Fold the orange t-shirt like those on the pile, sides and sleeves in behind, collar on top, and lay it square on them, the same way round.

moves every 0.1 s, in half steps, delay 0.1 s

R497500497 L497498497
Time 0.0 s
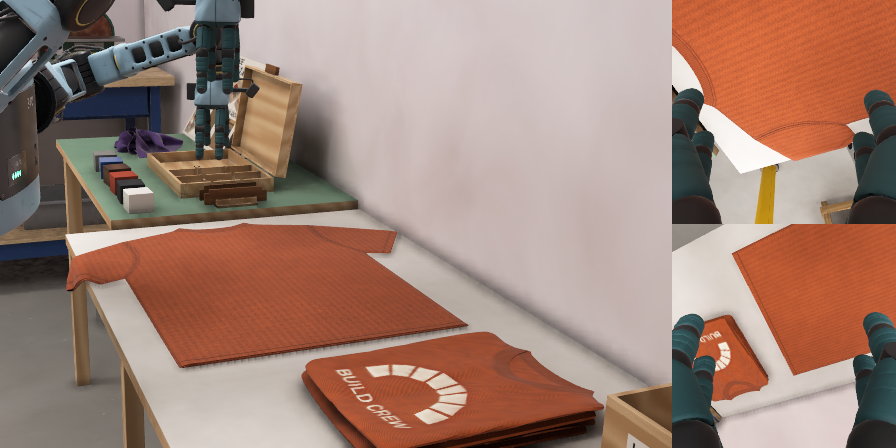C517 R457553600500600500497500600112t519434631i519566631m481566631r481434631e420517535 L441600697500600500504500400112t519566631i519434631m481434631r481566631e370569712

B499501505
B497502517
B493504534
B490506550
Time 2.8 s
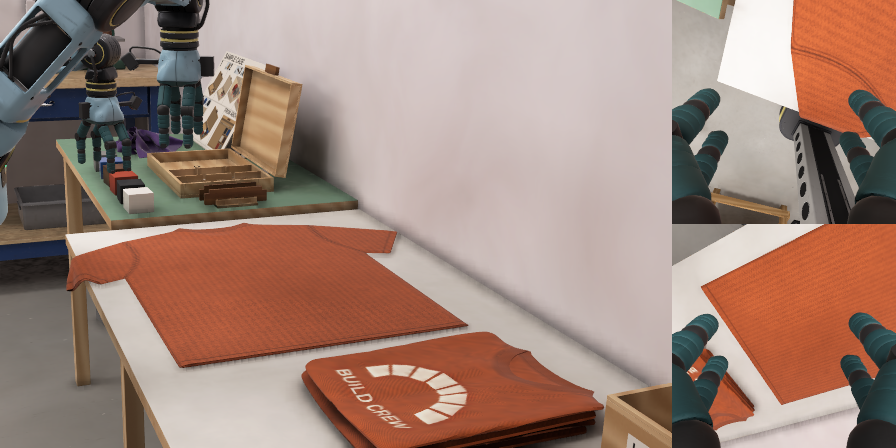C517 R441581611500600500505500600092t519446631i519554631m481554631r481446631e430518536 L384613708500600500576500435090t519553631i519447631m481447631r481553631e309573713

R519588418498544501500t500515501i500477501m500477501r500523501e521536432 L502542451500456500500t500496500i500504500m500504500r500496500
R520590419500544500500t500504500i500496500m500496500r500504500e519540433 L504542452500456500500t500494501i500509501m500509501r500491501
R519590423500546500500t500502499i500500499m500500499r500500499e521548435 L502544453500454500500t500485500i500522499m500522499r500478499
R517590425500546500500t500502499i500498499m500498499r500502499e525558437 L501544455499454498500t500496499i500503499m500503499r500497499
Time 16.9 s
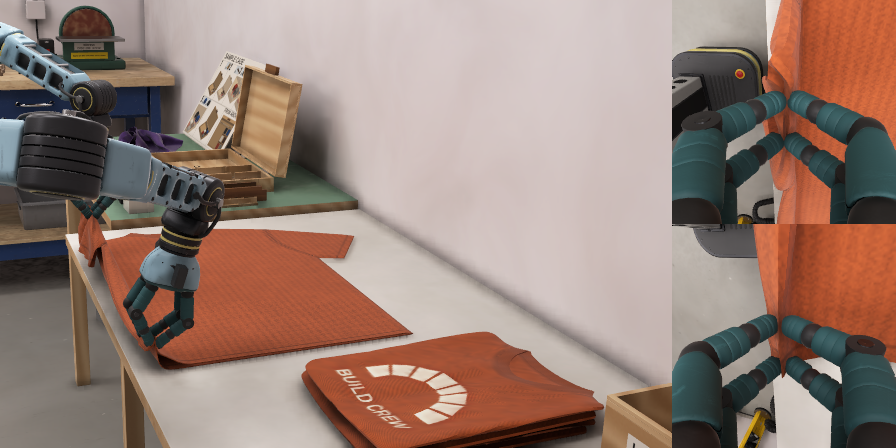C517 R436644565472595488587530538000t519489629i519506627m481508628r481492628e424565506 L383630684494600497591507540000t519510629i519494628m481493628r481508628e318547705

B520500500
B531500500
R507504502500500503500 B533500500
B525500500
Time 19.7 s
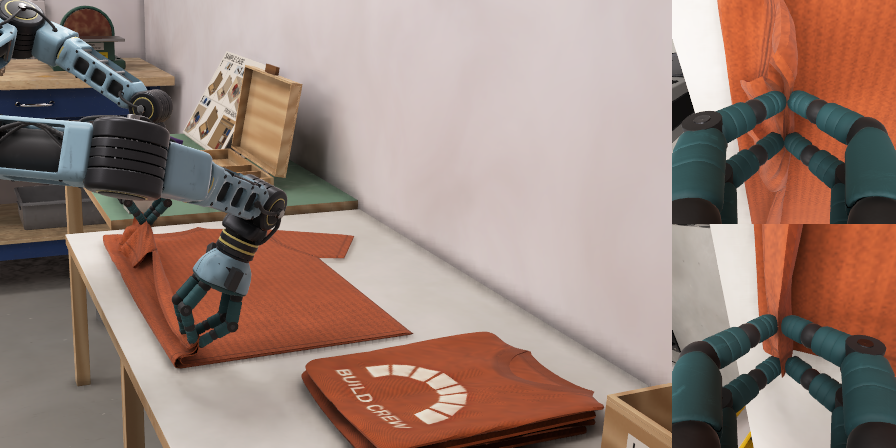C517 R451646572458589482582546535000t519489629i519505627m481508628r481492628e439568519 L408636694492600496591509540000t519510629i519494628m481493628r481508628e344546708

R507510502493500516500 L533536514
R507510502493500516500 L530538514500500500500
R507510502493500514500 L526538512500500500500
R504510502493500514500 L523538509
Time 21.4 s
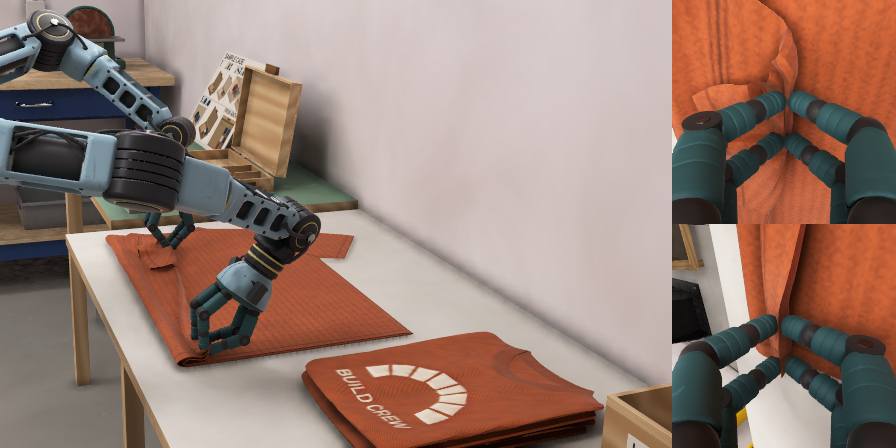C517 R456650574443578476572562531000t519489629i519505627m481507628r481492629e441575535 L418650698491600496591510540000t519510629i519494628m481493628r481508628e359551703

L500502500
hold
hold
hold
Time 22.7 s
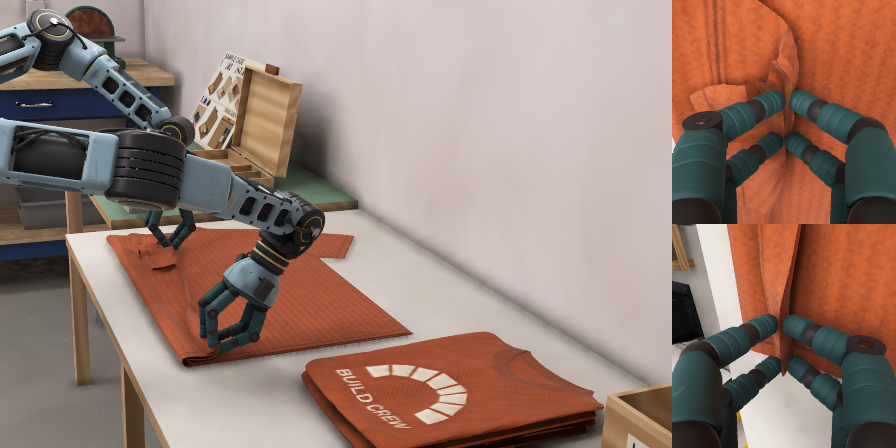C517 R458649576447582477575557532008t519486630i519511629m481512629r481488630e441574534 L418650698492600497591508540008t519514630i519489630m481489629r481512630e359551703

R500492500503500495500m500509501r500491501e499488493 L500494500
R500492500505500493500t500496501e502484496 Lt500504500i500494500m500495500r500505500
R502494499503500492500t500496500i500505500m500504500r500495500e502488496 L499494498502500499500t500505500i500495500m500495500r500506500
R500494500m500503500 Lr500504500
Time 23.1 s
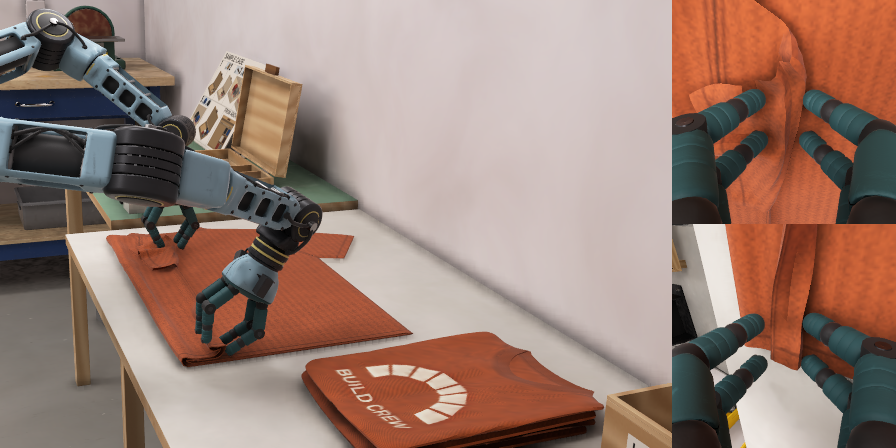C517 R459648576450584479577554533029t519478631i519522631m481523631r481478631e441572532 L418649699493600497591508540028t519522631i519478631m481478631r481522631e359550703

R500496500502500493500t500495500i500505500m500505500r500495500 L499496498t500505500i500495500m500495500r500505500
R500496500 Lm500496500r500504500
R502496499502500496500 L499496498
hold
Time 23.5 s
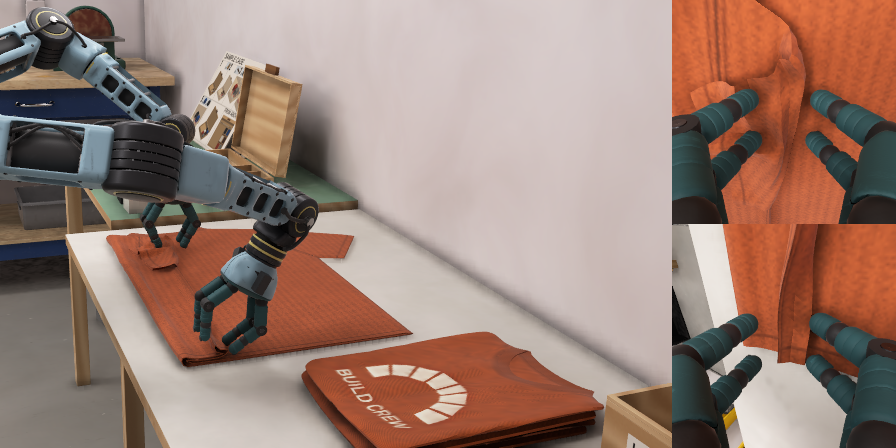C517 R459648576453586480579551534038t519473631i519527631m481527631r481473631e441571531 L418649699493600497591508540039t519527631i519473631m481473631r481527631e359550703

R499498498502500499500
R497498500
hold
hold
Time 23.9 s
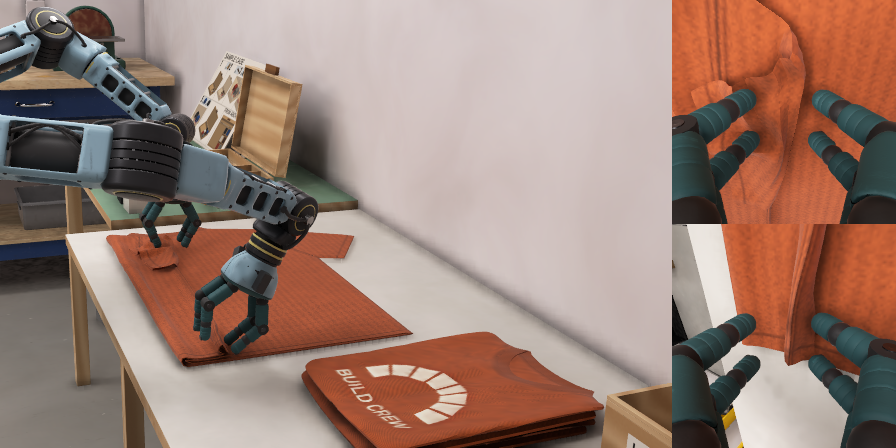C517 R460647576454586480579550534039t519472631i519528631m481528631r481472631e441571531 L418648699493600497591507540040t519528631i519472631m481472631r481528631e359550703

hold
R504500502502500493500 L497494500500500497500
R511500504507500486500 L499490498
R518500506510500478500 L497484497502500496500
R522500507512500474500 L497482497502500496500
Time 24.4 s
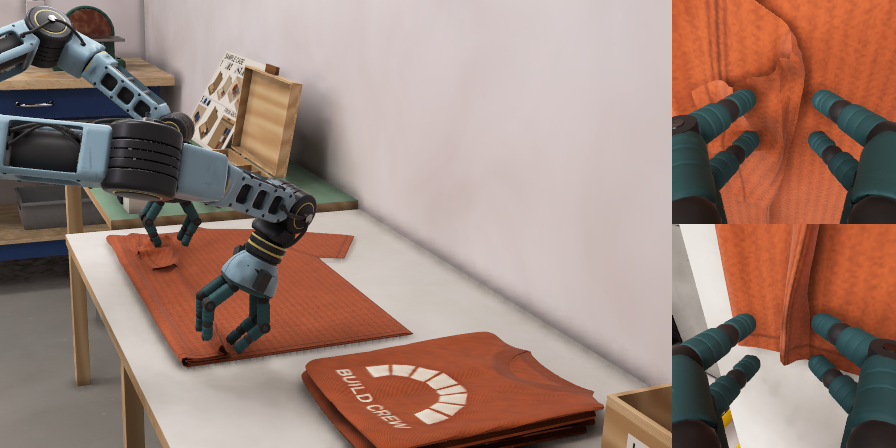C517 R461648577459589482582545536039t519472631i519528631m481528631r481472631e441570529 L418647699494600498592506540040t519528631i519472631m481472631r481528631e358549703

R528502511514500470500 L496478495503500495500
R529504512514500467500 L497476497502500493500
R532504512515500466500 L496474495502500493500
R531504515515500466500 L497472497502500493500
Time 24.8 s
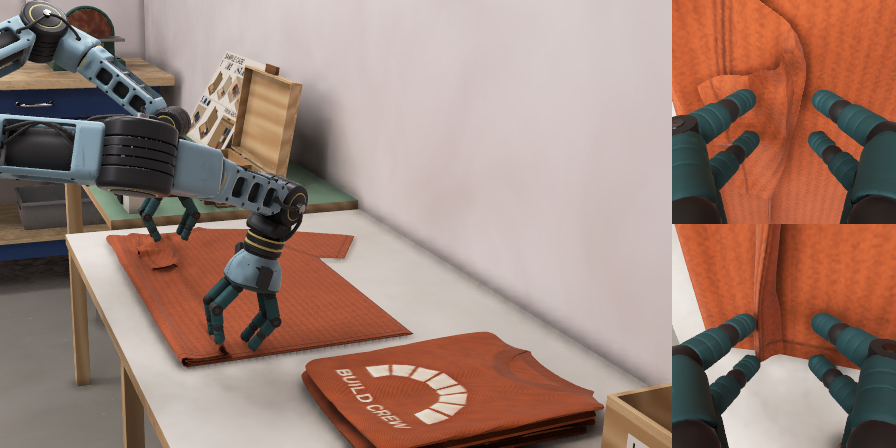C517 R466649579475596489588527538040t519472631i519528631m481528631r481472631e440568525 L418644698498600499592502540040t519528631i519472631m481472631r481528631e355546704

R533504514515500466500 L496472495503500495500
R530504514512500468500e495488485 L499472496503500495500
R526504509512500471500 L498472494503500495500
R523502509510500475500 L499472496502500493500
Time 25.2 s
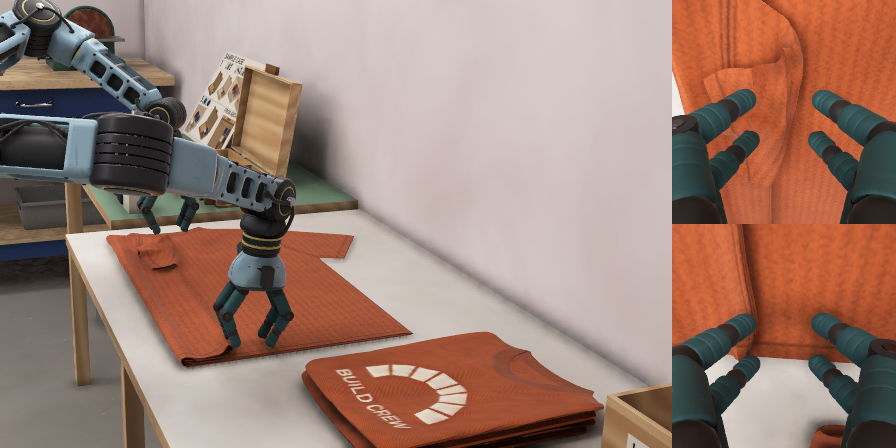C517 R472650581493600497591508540040t519472631i519528631m481528631r481472631e440566522 L418639698501600501592499540040t519528631i519472631m481472631r481528631e352544704

R523498509 L496472495503500492500
R526492512 L497472497
R533482514 L497474497503500495500
R536472517 L497474497503500495500
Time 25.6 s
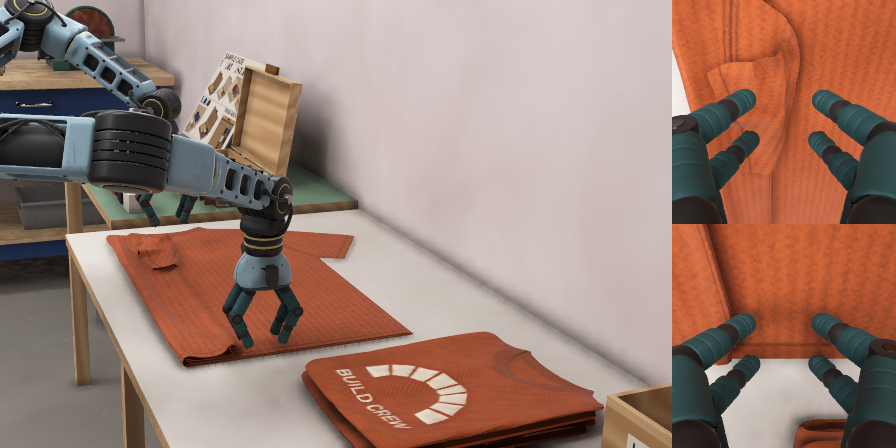C517 R477649583499600500592501540040t519472631i519528631m481528631r481472631e440566522 L418635697505600502592494540040t519528631i519472631m481472631r481528631e349541704

R536458517 L496476495502500493500
R533448514 L496478495502500493500
R528442511 L497480497
R522444507 L497484497502500496500
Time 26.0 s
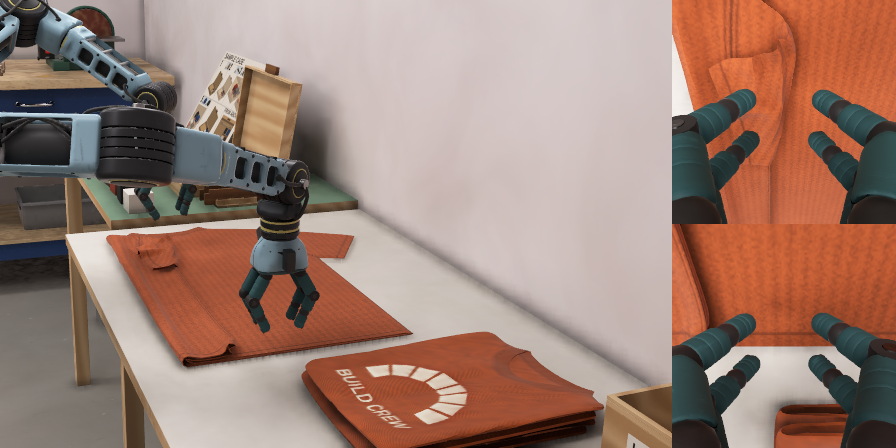C517 R483641586499600500592501540040t519472631i519528631m481528631r481472631e440564526 L418631697509600504591491540040t519528631i519472631m481472631r481528631e346539704

R514460504 L499488498
R505478503
L499496498
hold
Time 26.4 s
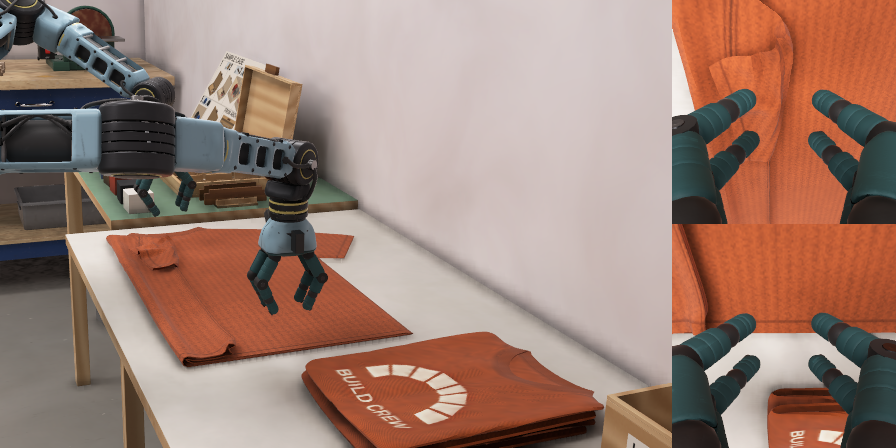C517 R485636587499600500592501540040t519472631i519528631m481528631r481472631e440563527 L418630697509599504591490540040t519528631i519472631m481472631r481528631e346539704

hold
R490498495t500501500i500498500m500499500r500502500e500492500 L486488493500500503500t500499500i500501500m500501500r500499500
R482498492r500501500 L474478488t500496499i500507499m500506499r500493499
R474498488t500504499i500493499m500494499r500506499 L457464481498500504500t500500501i500501500m500501500r500499500
R467498486t500502500i500498500m500497500r500502500 L448458476497500505500t500496499i500506499m500506499r500494499
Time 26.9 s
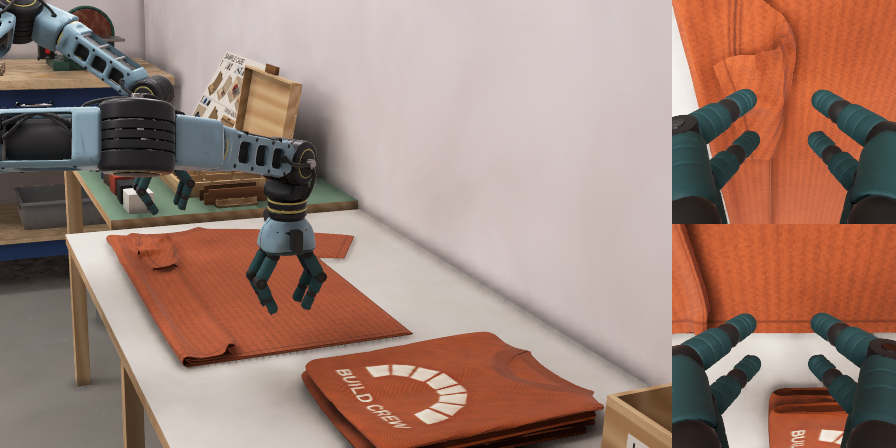C517 R483636586500600500592500540037t519473631i519526631m481527631r481473631e440562525 L416628696509600504591491540035t519526630i519475631m481475631r481525631e343537704

R464498483t500504499i500494498m500494499r500506498 L441452474497500508500t500500501i500499501m500499501r500501501
R462498483t500499500i500499500m500501500r500500501 L438450474496500511500i500500501m500500501r500500501
R462500483t500503499i500495499m500496499r500505499 L439448476t500500501
R463500484t500499501i500501501m500501501r500499501 L441450474497500508500t500499500i500502500m500501500r500498500
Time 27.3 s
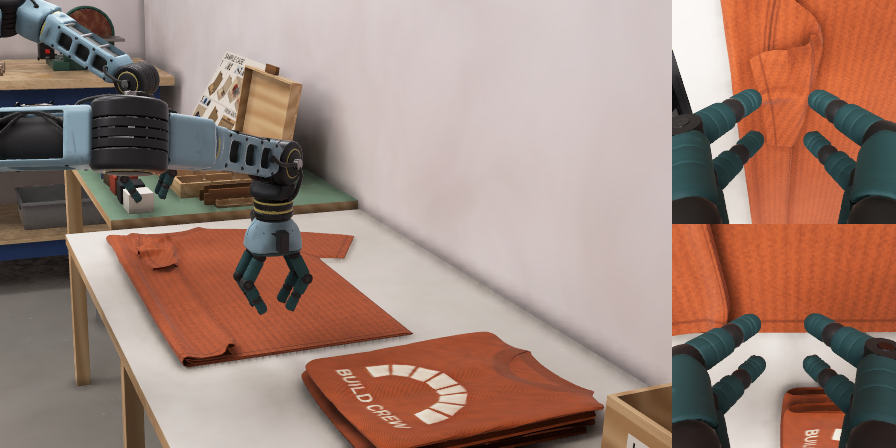C517 R478636584500600500592500540030t519476630i519522630m481523630r481477631e439561520 L407621692505600502592495540034t519526631i519475631m481475631r481525631e334535705

R467500486t500503500i500496499m500495499r500505499 L446456477497500508500i500501500m500501500r500499500
R471498488t500499501i500502501m500501501r500499501 L453462479497500508500
Rt500501500 L468476488
Rm500502501 L484486493
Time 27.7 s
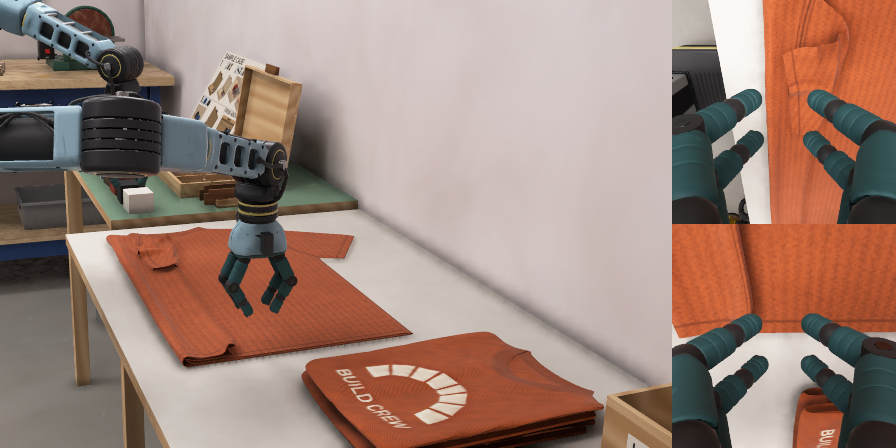C517 R473636582500600500592500540028t519477631i519521631m481522630r481479631e438561516 L399614688501600500592499540032t519524631i519476631m481476631r481524631e327534705

Ri500502500r500498500
R497500497
hold
hold
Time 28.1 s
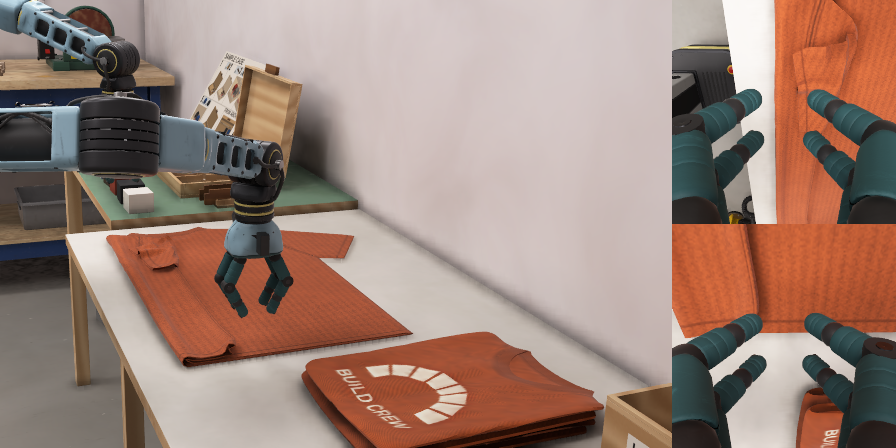C517 R472636581500600500592500540030t519477631i519523631m481523631r481477631e438561516 L398613688500600500592500540032t519524631i519476631m481476631r481524631e326534705

R497498500 L497498500
L495498507500498500500
L494494521500492497500
L489490539500486494500e473508505
